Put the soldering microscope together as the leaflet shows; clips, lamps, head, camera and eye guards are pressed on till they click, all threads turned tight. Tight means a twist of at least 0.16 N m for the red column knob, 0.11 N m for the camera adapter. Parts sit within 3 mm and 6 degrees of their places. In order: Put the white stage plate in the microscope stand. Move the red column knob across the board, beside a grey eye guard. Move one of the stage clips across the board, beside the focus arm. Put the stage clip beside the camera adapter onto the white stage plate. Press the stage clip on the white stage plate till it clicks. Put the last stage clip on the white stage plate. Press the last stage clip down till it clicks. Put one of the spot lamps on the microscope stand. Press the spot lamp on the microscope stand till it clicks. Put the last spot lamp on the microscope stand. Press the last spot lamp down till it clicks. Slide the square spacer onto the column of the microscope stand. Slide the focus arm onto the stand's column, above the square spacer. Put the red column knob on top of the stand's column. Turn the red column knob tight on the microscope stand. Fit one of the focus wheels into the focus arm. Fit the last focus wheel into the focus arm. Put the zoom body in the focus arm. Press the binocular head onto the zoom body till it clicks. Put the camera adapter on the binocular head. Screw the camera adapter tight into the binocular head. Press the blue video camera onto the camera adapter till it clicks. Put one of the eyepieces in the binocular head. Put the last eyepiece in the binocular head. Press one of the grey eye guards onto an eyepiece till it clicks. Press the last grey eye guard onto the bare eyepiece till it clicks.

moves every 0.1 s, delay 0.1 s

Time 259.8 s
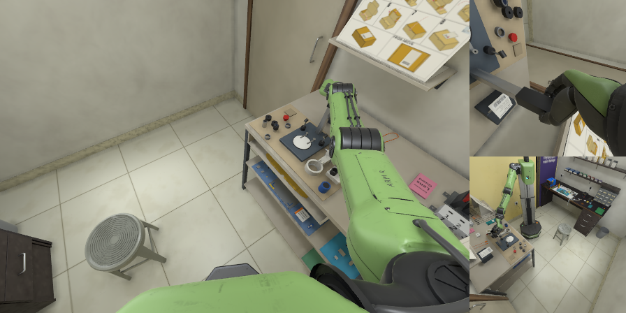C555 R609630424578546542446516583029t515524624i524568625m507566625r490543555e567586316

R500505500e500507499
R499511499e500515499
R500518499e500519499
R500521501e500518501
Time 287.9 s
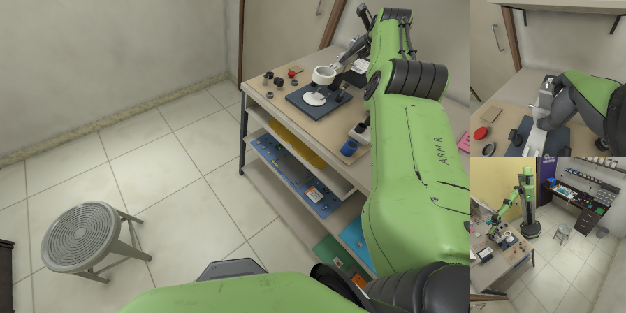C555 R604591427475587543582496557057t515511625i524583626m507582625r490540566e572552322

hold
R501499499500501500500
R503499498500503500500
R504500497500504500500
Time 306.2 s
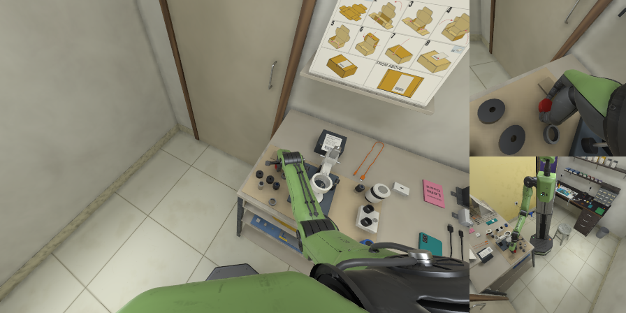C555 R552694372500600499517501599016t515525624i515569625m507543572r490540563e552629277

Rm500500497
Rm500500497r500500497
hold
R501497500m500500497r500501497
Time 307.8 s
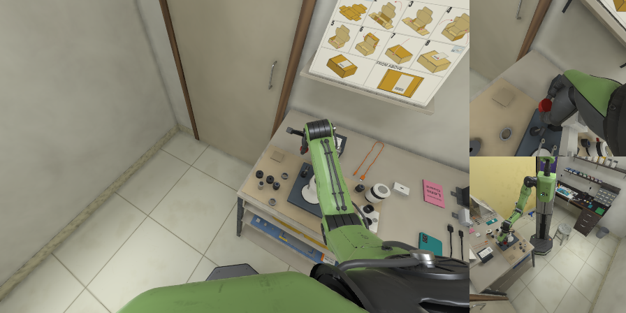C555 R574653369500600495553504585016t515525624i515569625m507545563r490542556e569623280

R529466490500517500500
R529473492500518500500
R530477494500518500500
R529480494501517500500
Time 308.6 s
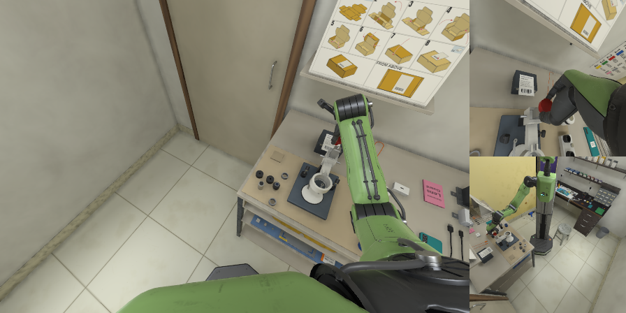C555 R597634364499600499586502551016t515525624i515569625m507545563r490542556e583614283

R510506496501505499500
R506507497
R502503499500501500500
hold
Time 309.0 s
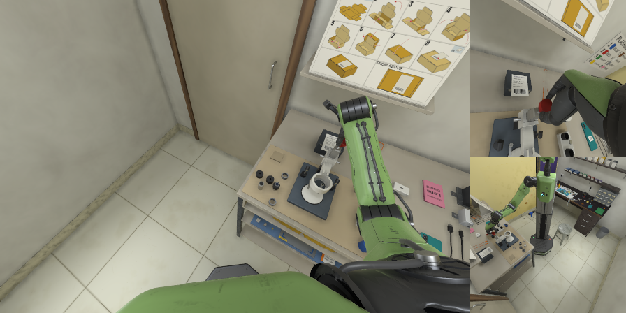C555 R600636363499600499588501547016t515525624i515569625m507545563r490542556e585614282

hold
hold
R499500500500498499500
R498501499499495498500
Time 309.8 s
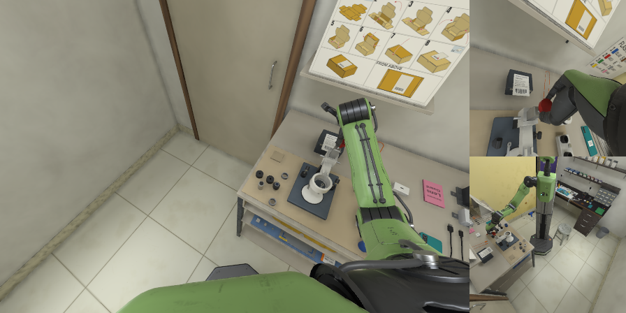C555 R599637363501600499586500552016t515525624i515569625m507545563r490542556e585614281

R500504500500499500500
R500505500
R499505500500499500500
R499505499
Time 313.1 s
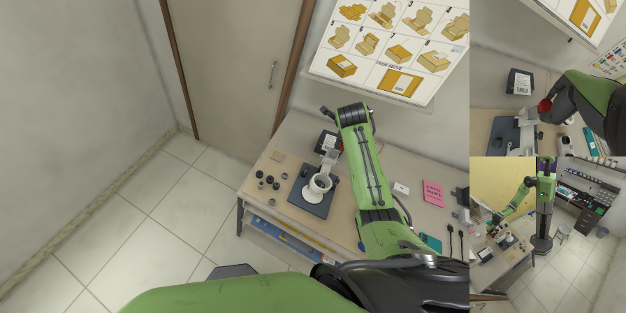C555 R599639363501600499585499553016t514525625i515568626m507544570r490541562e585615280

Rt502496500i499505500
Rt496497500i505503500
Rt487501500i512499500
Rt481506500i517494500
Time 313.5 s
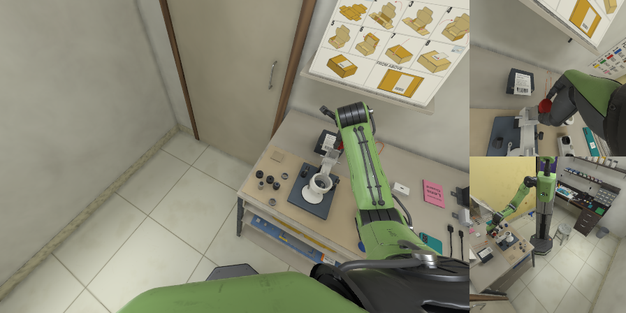C555 R599639363501600499585499553023t514521625i517573626m507544570r490541562e585615280

Rt483509500i516491500
Rt493510499i508491499
Rt503512499i499489498
Rt509513499i493487497
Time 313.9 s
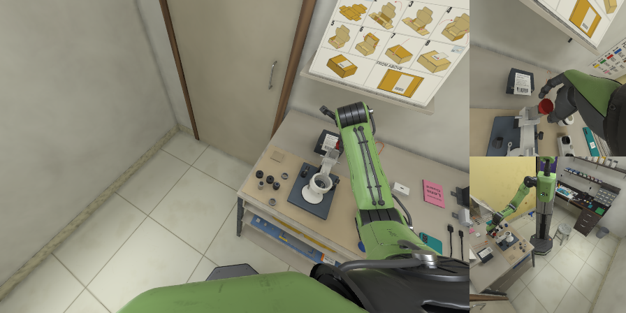C555 R599639363501600499585500553007t497532624i533562625m507544570r490541562e585615280

Rt511508500i493491498
hold
Rt511507499i493493497
Rt512507499i493493497
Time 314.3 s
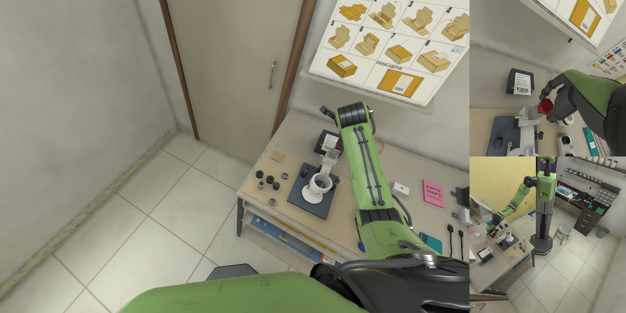C555 R599639363501600499585499553007t500531624i530562626m507544570r490541562e585615280

Rt513507498i492493497
Rt514508498i492492497
Rt514510497i492491497
Rt513511497i492490497
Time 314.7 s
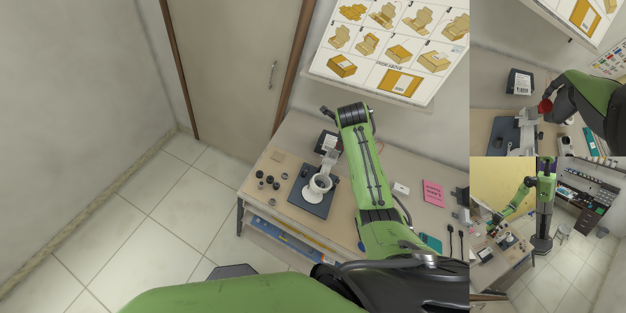C555 R599639363501600499585499553014t506527625i523566626m507544570r490541562e585615280

Rt512513497
Rt506500500i495501500
Rt504498500i498503500
Rt502496499i499505499
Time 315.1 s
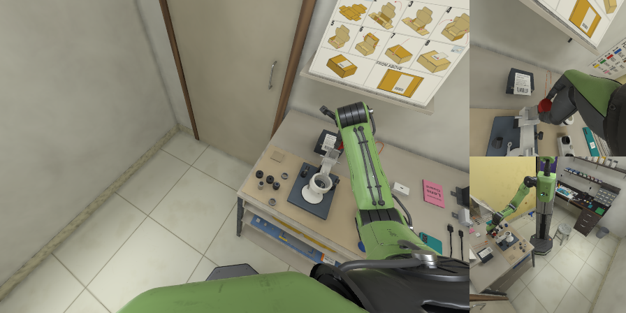C555 R599639363502600499585499553019t516524625i514570626m507544570r490541562e585615280

Rt498497499i502503499
Rt490499500i509501500
R500500500t483504500i516496500
Rt482509500i518492500
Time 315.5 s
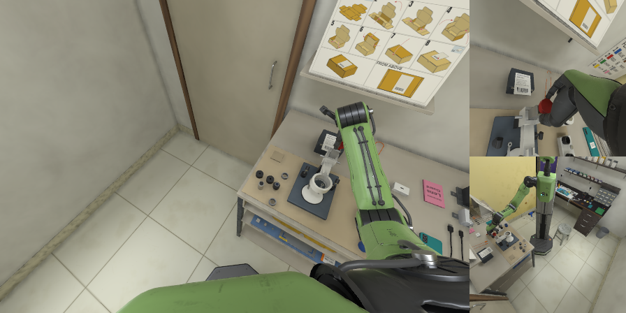C555 R599639363501600499585500553023t511521624i520573625m507544570r490541562e585615280

Rt488510500i511491500
Rt499511500i502490499
Rt507512499i494488498
Rt510512499i492488497
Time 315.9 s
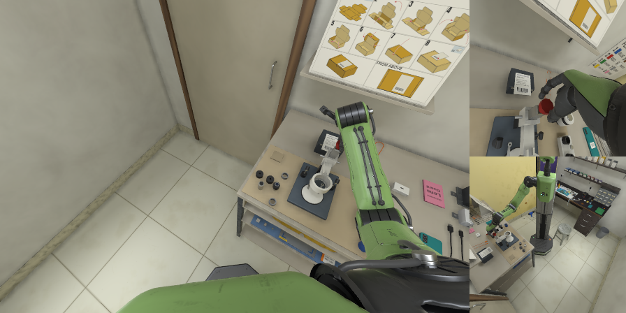C555 R599639363501600498585500553006t498532625i532561625m507544570r490541562e585615280

Rt511508500i494492498
Rt511507500i494492498
R500500500t512507499i494493497
Rt513507498i492493497
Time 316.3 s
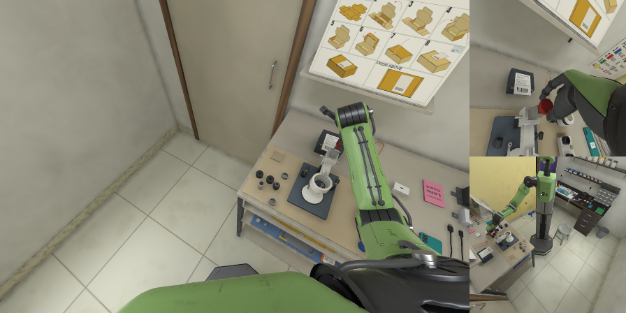C555 R599639363501600499585499553007t500531625i530562626m507544570r490541562e585615280

Rt514508497i492493496
Rt514509497i491492497
Rt514511497i492491497
Rt513512497i494490497
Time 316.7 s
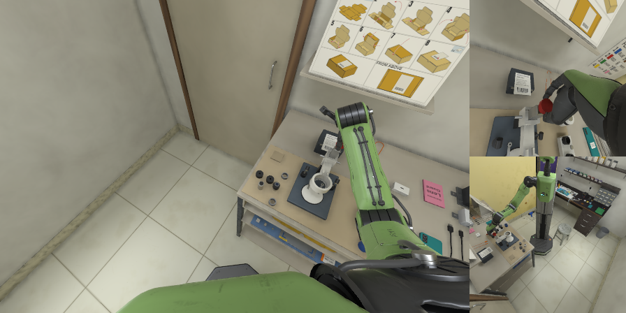C555 R599639363501600499585499553016t510525625i519567626m507544570r490541562e585615280

hold
Rt504499499i498502500
Rt502496499i498505500
Rt500496499i499505500
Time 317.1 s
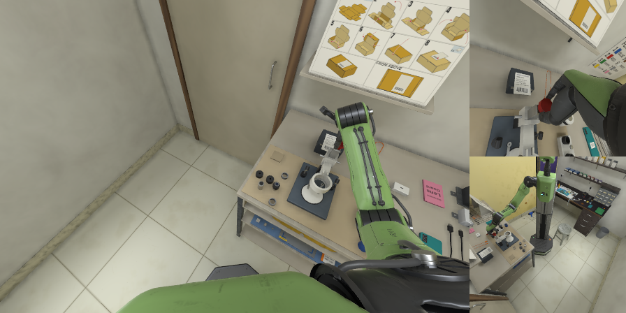C555 R599639363502600499585499553018t516524624i515569625m507544570r490541562e585615280

Rt494498500i506503500
Rt486502500i514498500
Rt481508500i518493500
Rt485510500i514491500
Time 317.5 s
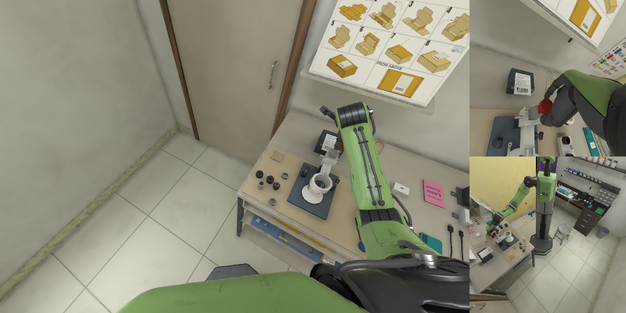C555 R599639363501600499585499553019t504523624i527571626m507544570r490541562e585615280

Rt494511500i505490499
Rt504512500i497489498
Rt509512499i492487497
Rt511507500i494492498
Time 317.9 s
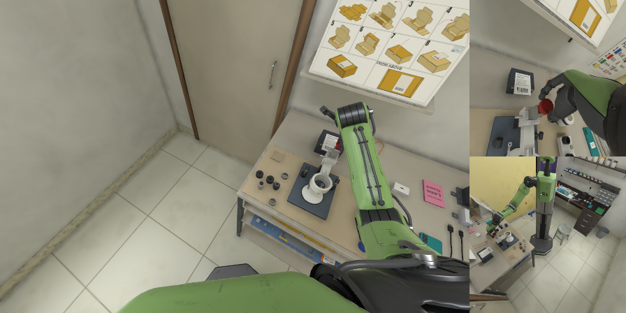C555 R599639363501600499585500553004t498533624i532560625m507544570r490541562e585615280

Ri494493498
Rt512506499i494493497
Rt512507499i493493497
Rt513507498i492493497
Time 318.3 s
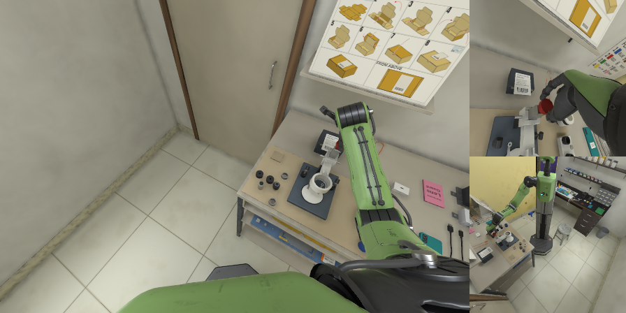C555 R599639363501600499585499553008t501530624i529563625m507544570r490541562e585615280

Rt514509497i491492497
Rt514510497i492491497
Rt513512497i493490497
Rt511513497
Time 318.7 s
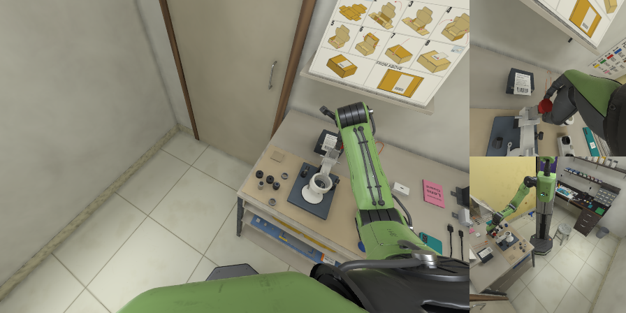C555 R599639363501600499585499553016t511525625i518568626m507544570r490541562e585615280

Rt506500500i497501500
Rt503497499i498504500
Rt502496499i499505500
Rt497497500i503503500
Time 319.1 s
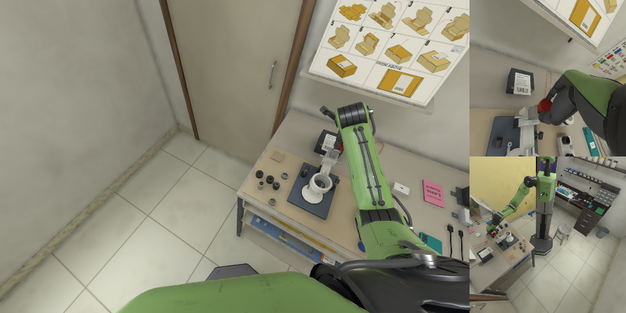C555 R599639363501600499585499553019t516523624i515571626m507544570r490541562e585615280

Rt489500500i511500500
Rt482505500i517495500
Rt482509500i517492500
Rt490510500i509491499
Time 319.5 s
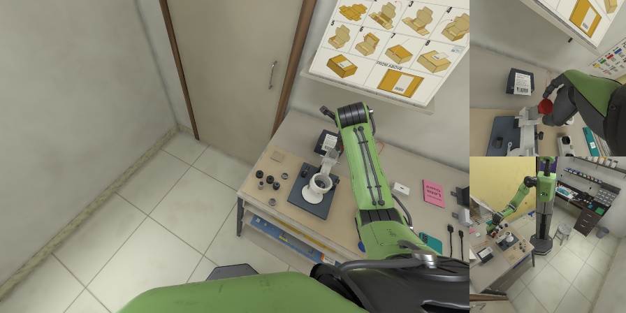C555 R599639363501600499585500553017t500525625i531569626m507544570r490541562e585615280

Rt501512500i500489499
Rt508513499i493487497
Rt510512499i493488497
Rt510506500i494493498
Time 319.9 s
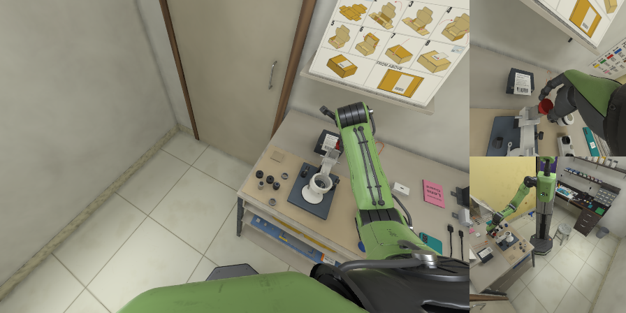C555 R599639363501600499585500553004t498534624i532560625m507544570r490541562e585615280

Rt511506499i494493497
Rt512506499i492494497
Rt513507498i492493497
Rt514508498i491493497
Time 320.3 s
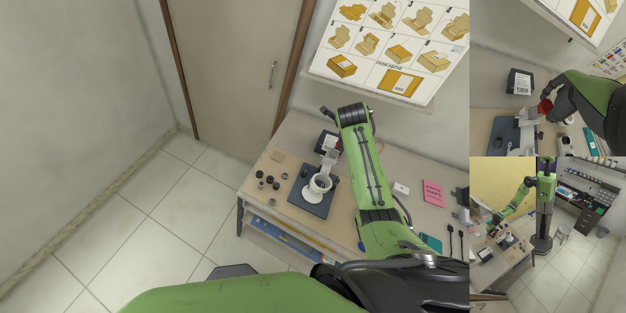C555 R599639363501600499585499553010t502529625i527564626m507544570r490541562e585615280

Rt514509497i492492497
Rt514511497i493490497
Rt512512496i495489497
hold
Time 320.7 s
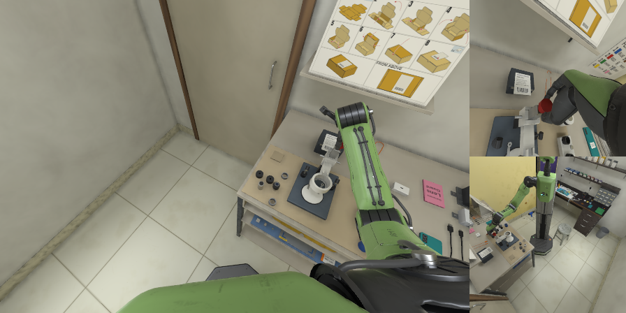C555 R599639363501600499585500553016t511525625i518568626m507544570r490541562e584615280

Rt504499500i497503500
Rt503496500i498505500
Rt500496500i500505500
Rt492499500i507502500
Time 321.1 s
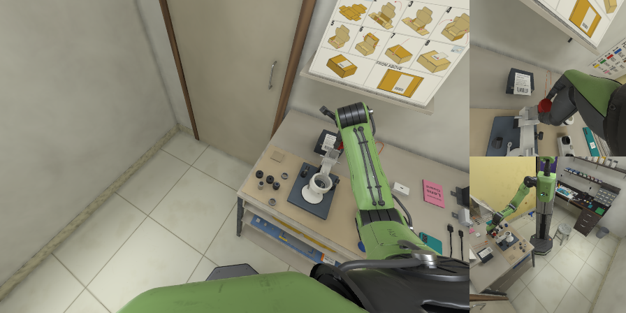C555 R599639363502600499585499553022t517522624i514572626m507544570r490541562e585615280

R500501500t484503500i515497500
Rt481508500i518492500
Rt487510499i513491499
Rt497511500i504490499
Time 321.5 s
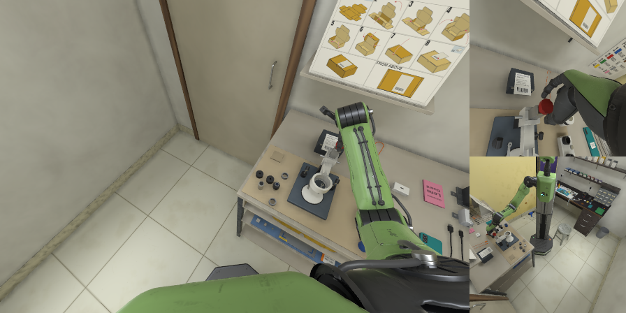C555 R599640363501600499585500553013t497527625i533566626m507544570r490541562e585615280

Rt506512499i496489498
Rt509512499i492488497
Rt511508500i494492498
Rt511507500i494493498
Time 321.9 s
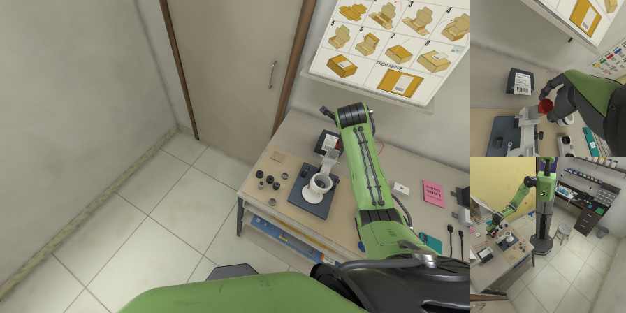C555 R599640363501600499585500553005t498533624i531561625m507544570r490541562e585615280

Rt512507499i494493497
Rt512507498i492493497
Rt513508498i491493497
Rt514509497i491492497
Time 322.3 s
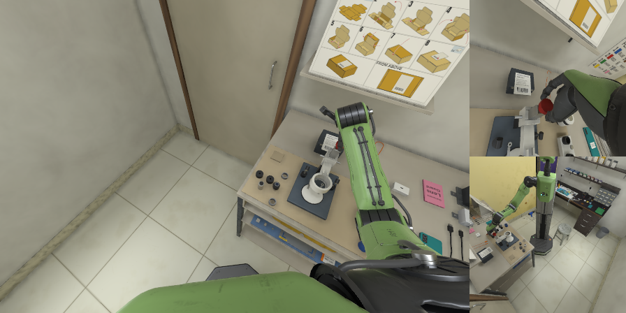C555 R599640363501600499585499553011t502529624i527564625m507544570r490541562e585615280

Rt514511497i492491497
Rt513512497i493490497
Rt511513496i496489497
Rt505500499i497502500
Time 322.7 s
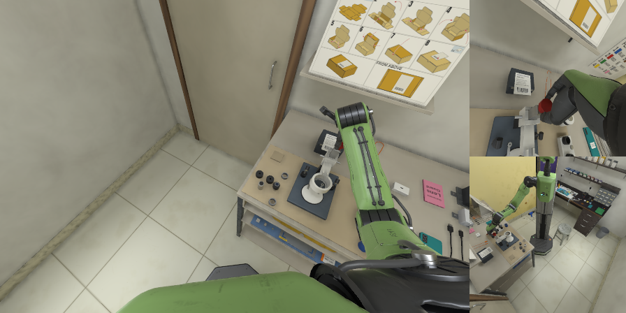C555 R599640363501600499585499553017t514525625i516568626m507544570r490541562e585615280

Rt502497499i499505500
Rt500496500
Rt495498500i505503500
Rt487501500i512499500
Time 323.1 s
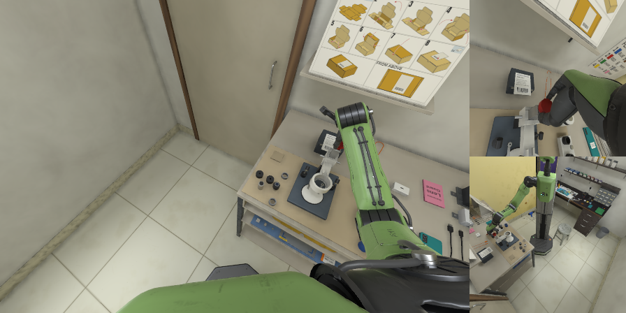C555 R599639363501600499585499553022t516522624i514572626m507544570r490541562e585615280

Rt482506500i518494500
Rt483509500i516492500
Rt492510500i507491499
Rt502512499i498489498
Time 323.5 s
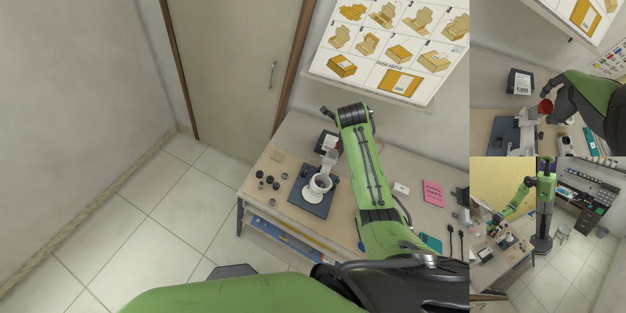C555 R599640363501600499585500553012t496528625i534565626m507544570r490541562e585615280

Rt510513499i493487497
Rt511508500
Ri494493498
Rt511506500i493493498
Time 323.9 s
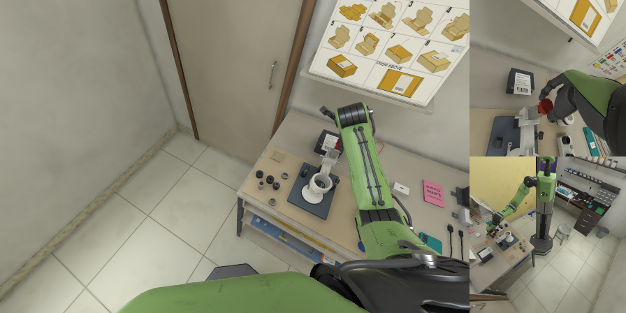C555 R599640363501600499585500553005t499533624i531561625m507544570r490541562e585615280

Rt512506498i492494497
Rt513507498i492493497
Rt515508497i492493496
Rt514510497i492491497
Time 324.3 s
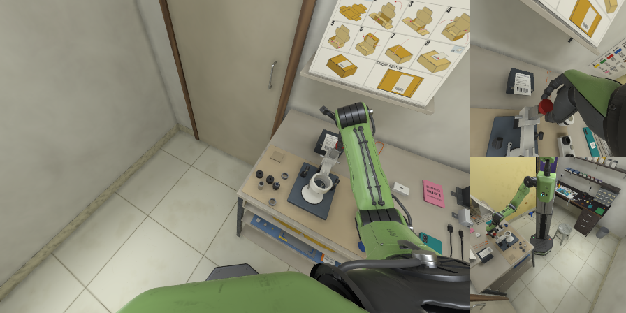C555 R599640363501600499585500553013t505527624i524566625m507544570r490541562e585615280

Rt514511497i493490497
Rt511513497
Rt506500500i496501500
Rt504498500i498503500
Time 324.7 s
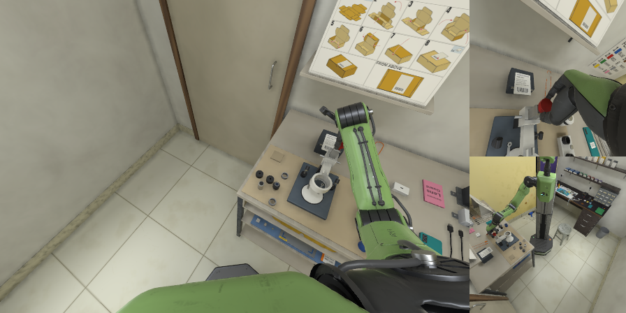C555 R599640363501600499585500553016t514525625i516568625m507544570r490541562e585615280

Rt503496500i499505500
Rt499497500i502504500
Rt490499500i509501500
Rt483504500i516496500
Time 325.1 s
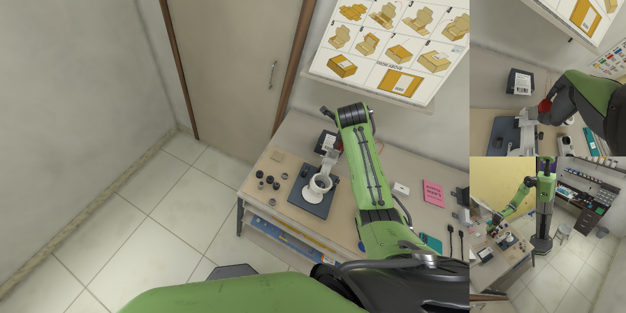C555 R599640363501600499585500553023t514521625i517573626m507544570r490541562e585615280

Rt481509500i517492500
Rt488510499i511491499
Rt499511499i502490499
Rt507512499i494488498
